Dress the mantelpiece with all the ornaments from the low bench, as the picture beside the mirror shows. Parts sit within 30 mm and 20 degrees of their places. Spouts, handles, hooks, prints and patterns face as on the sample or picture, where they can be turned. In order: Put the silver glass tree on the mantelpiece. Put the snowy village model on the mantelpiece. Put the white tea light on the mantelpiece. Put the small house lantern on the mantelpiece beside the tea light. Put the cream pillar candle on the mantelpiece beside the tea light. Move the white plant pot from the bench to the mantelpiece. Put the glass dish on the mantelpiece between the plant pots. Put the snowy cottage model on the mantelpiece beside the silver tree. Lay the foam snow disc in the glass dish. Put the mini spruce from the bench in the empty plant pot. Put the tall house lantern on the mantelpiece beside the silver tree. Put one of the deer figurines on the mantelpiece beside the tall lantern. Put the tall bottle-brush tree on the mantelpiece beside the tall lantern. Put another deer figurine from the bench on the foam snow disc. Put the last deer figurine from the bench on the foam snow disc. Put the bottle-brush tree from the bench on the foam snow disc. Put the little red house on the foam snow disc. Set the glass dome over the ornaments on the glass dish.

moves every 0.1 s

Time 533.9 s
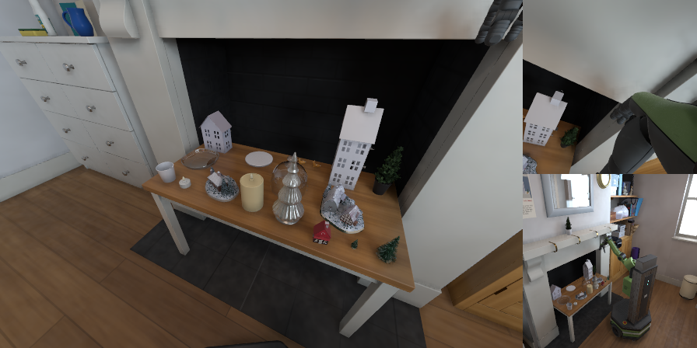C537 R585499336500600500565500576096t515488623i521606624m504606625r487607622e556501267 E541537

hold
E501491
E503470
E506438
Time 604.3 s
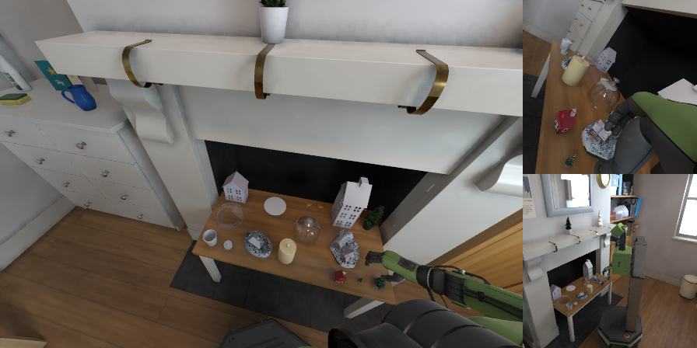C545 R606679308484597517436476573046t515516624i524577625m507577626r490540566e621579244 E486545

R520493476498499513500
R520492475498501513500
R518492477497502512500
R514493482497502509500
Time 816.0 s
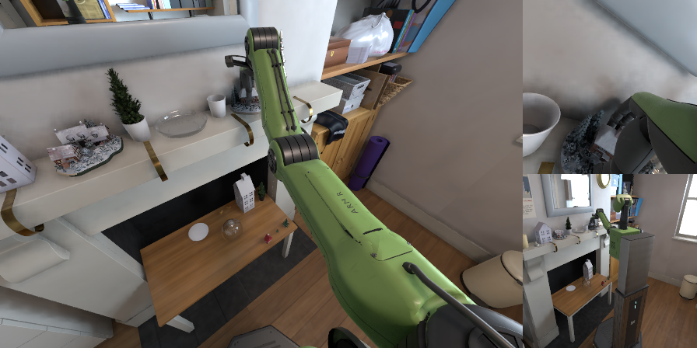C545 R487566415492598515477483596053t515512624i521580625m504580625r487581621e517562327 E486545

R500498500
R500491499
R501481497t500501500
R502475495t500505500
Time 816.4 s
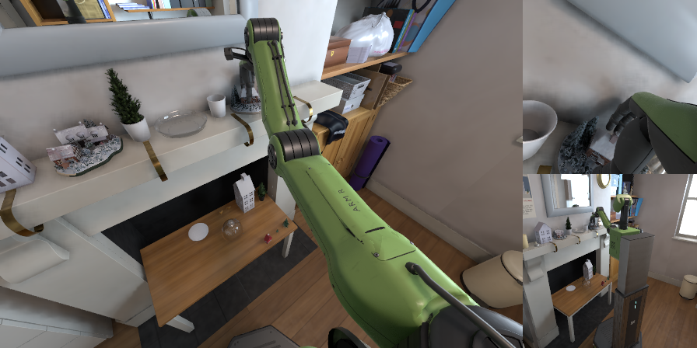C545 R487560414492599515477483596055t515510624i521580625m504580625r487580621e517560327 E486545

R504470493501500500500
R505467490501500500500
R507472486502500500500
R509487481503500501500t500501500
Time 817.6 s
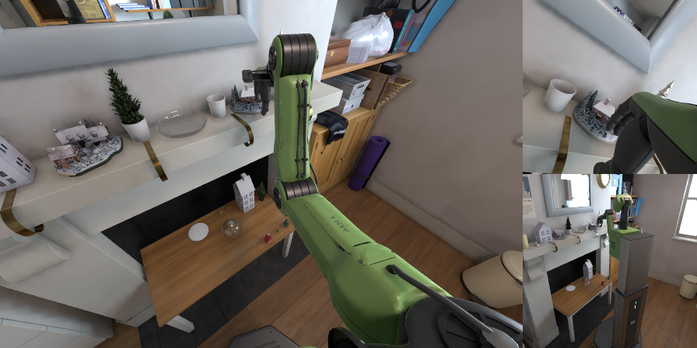C545 R501560383490595531480468592051t515514624i521580625m504580625r487580621e520587321 E486545

R513532462503501500500
R512535463503501500500
R511539466502501500500
R510541468
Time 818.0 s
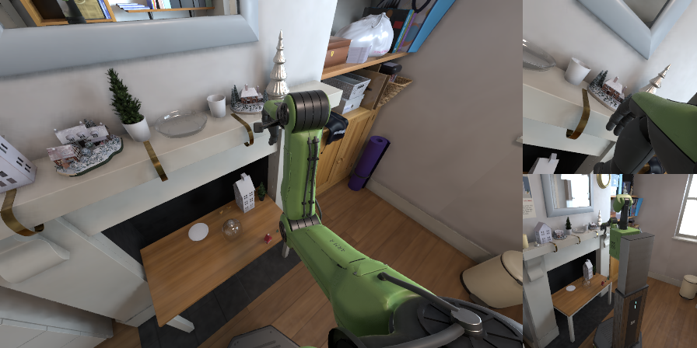C545 R506575367490593535481463591051t515514624i521580625m504580625r487580621e525606310 E486545

R508543470
R507544472498500500500
R506544474497500500500
R505545475497500500500
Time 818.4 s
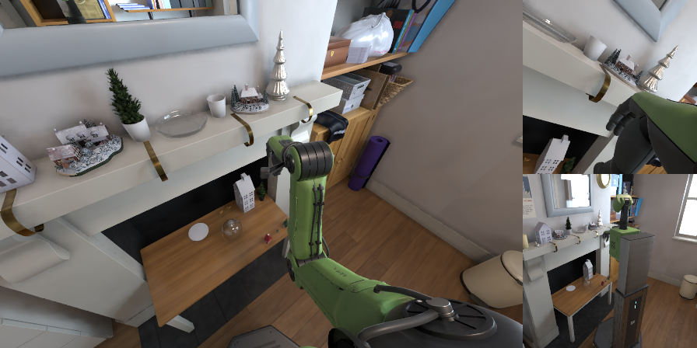C545 R509595355490594533481465592051t515514624i521580625m504580625r487580621e529623293 E486545

R504546476497500500500
R503546476497499500500
R502546477497499500500
R502547477497499500500
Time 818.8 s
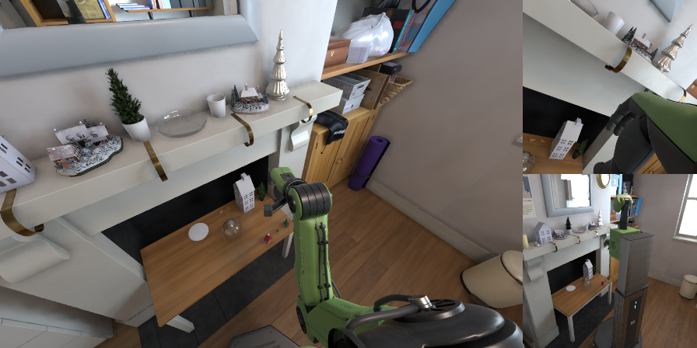C545 R511615345490595529480469593051t515514624i521580625m504580625r487580621e534634270 E486545

R502546477497500500500
R502545477497500500500
R502540479498500500500
R502532483499500500500
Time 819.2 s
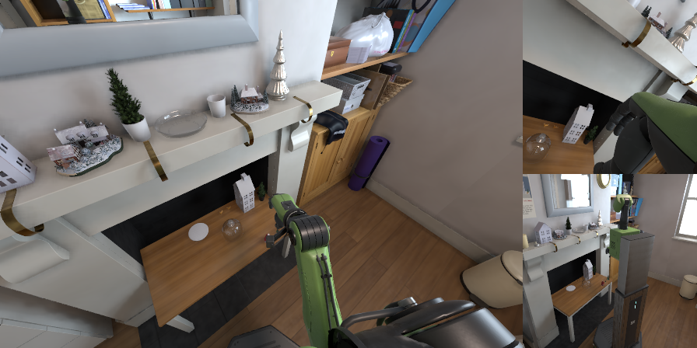C545 R512634335489596526480472594051t515514624i521580625m504580625r487580621e539638246 E486545

R501521489499500500500
R500509495
hold
hold
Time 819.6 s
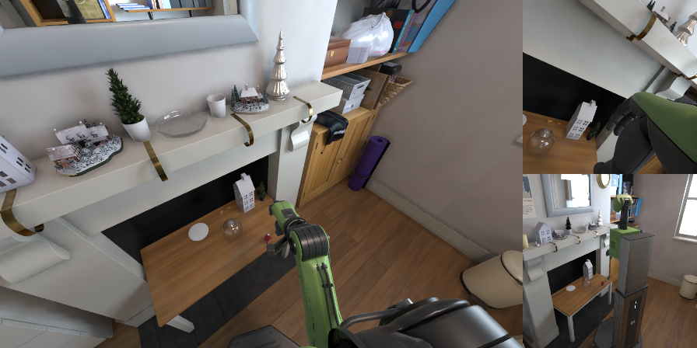C545 R512637333489596525480473594051t515514624i521580625m504580625r487580621e540638239 E486545

Ri500501500
R500500500t500494501i501508501m500504500r500493498
Rt500485501i502515501m501513501r501474487
Rt500478500i502522499m501521501r502463468
Rt500481498i502515499m502521500r503470454
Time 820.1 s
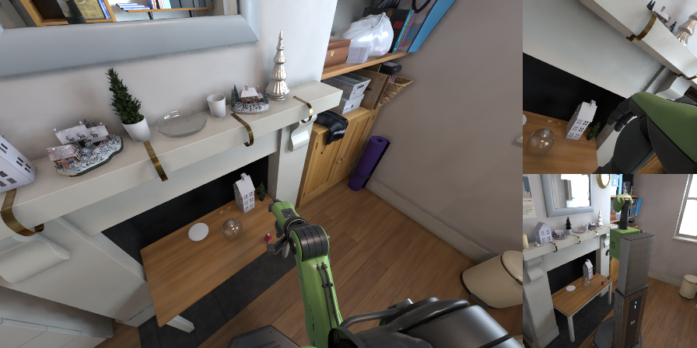C545 R512638333489596525480473594080t515499625i523596626m505593627r488553606e540638240 E486545

Rt500489498i501510498r502488462
Rm501506499r501498479
Rm500502499r500500492
Rt500499500
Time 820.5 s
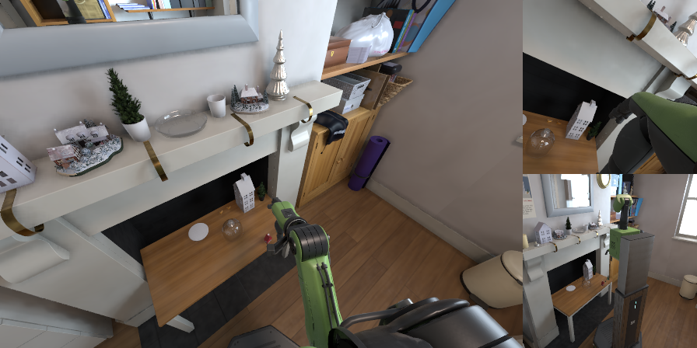C545 R512638333489596525480473594096t515488623i524605624m506606626r490540568e540638240 E486545

B501500503
B505500514
B509500529
B514501544
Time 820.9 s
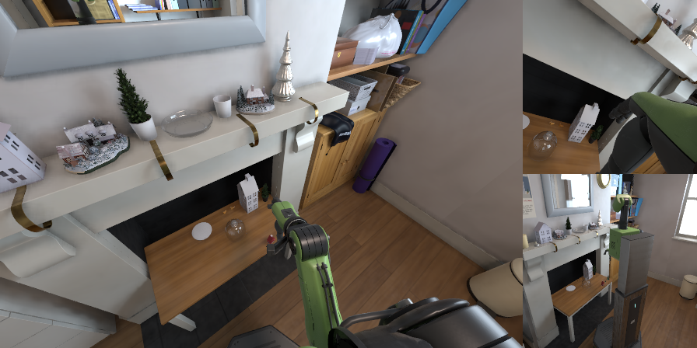C545 R512637333489596525480473594096t515488623i524606624m506606625r490540566e539638240 E486545

R498501502 B518501555
B521501564
R498500501500500500500 B522501569
B523502572
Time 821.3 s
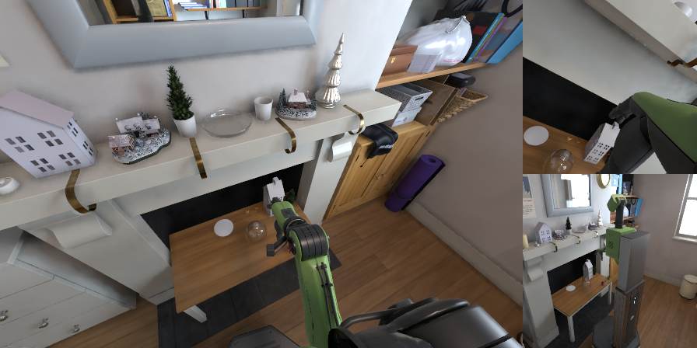C545 R512638333489596525480473594096t515488623i524606624m506606625r490540566e539638240 E486545

B523502571
B522501566
B520501558
B516501548
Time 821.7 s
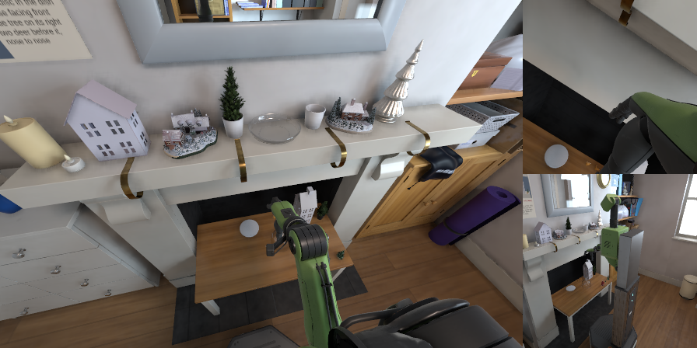C545 R512638333489596525480473594096t515488623i524606624m506606625r490540566e539638239 E486545

R501499498 B511501536
R501499498 B507500521
hold
R501500499
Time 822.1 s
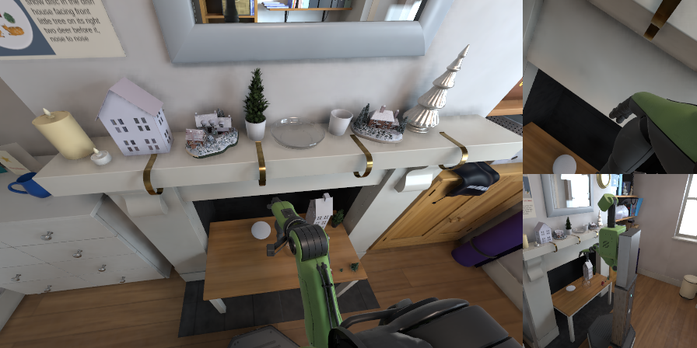C545 R512637333489596525480473594096t515488623i524606624m506606625r490540566e540638239 E486545

hold
hold
hold
hold
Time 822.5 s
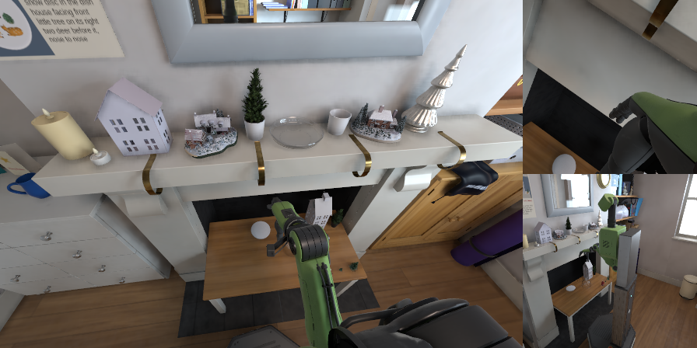C545 R512638333489596525480473594096t515488623i524606624m506606625r490540566e540638240 E486545

R500501500
R500503500e500504500
R500507500e500508500
R500510500e500511501
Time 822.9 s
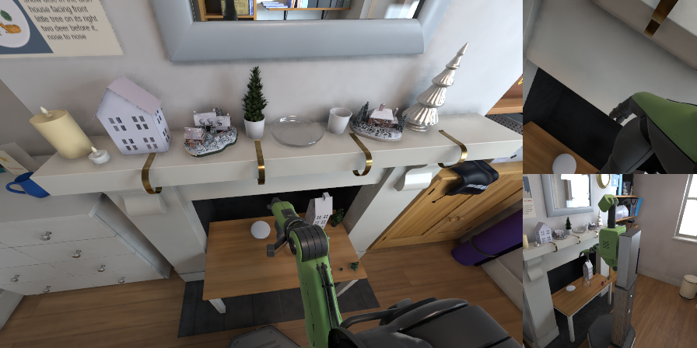C545 R512638333489596525480473594096t515488623i524606624m506606625r490540566e540638240 E486545

R500513500e500514500
R500516500e500517500
R500519500e500519500
R500522500e500520499
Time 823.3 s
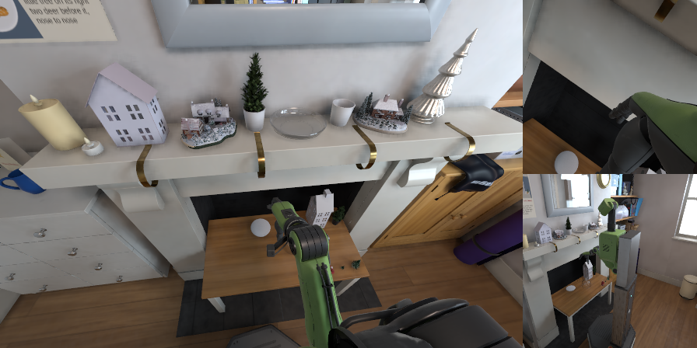C545 R512638333489596525480473594096t515488623i524606624m506606625r490540566e540638239 E486545

R500524500e501520497
R500524500e501520497
R500522500e500520499
R500520500e500521500
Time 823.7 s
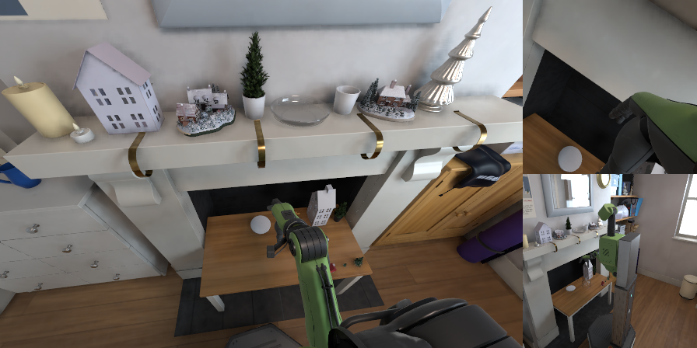C545 R512639333489596525480473594096t515488623i524606624m506606625r490540566e540638238 E486545

R500521500e500521500
R500521500e500521500
R500521500e500521500
R500521500e500521500
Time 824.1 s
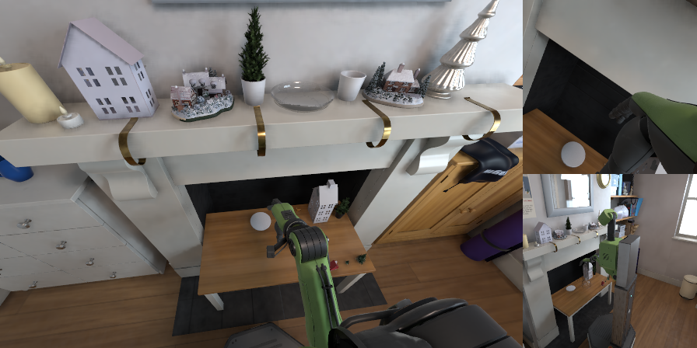C545 R512639333489596525480473594096t515488623i524606624m506606625r490540566e540638238 E486545

R500519500e500521501
R500520500e500521501
R500521500e500521500
R500521500e500521500
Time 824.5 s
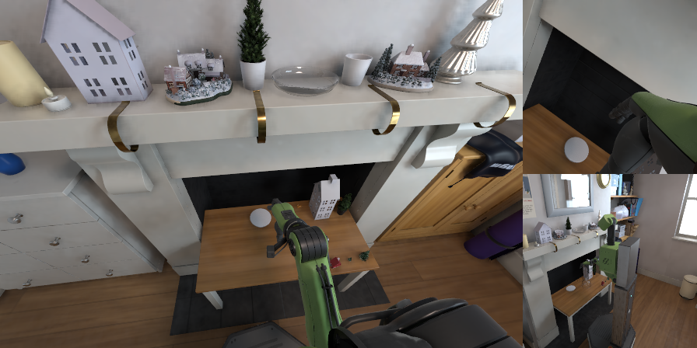C545 R512639333489596525480473594096t515488623i524606624m506606625r490540566e540638238 E486545

R500520500e500521501
R500521500e500521500
R500521500e500521500
R500521500e500521500
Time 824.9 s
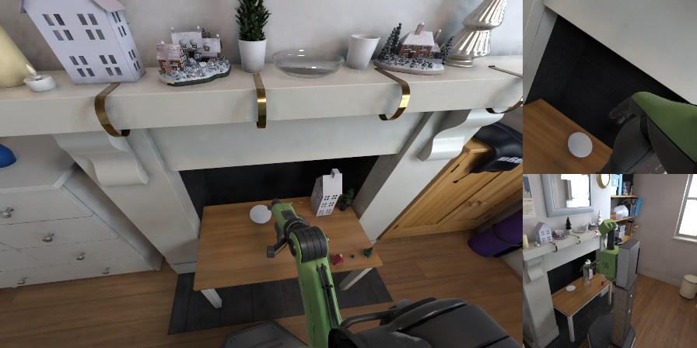C545 R512639333489596525480473594096t515488623i524606624m506606625r490540566e540638238 E486545

R500520500e500521501
R500520500e500521501
R500521500e500521500
R500521500e500521500
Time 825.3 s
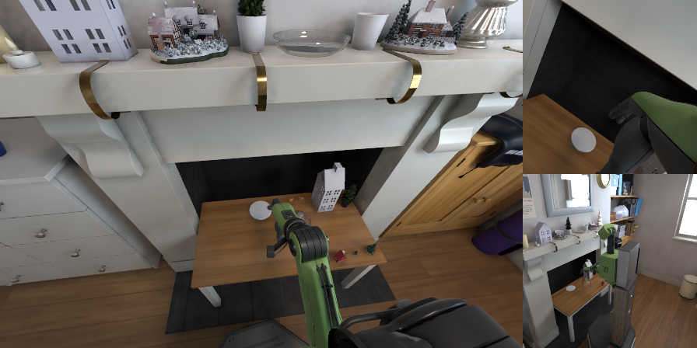C545 R512639333489596525480473594096t515488623i524606624m506606625r490540566e540638238 E486545

R500522500e500521500
R500520500e500521501
R500521500e500521500
R500521500e500521500
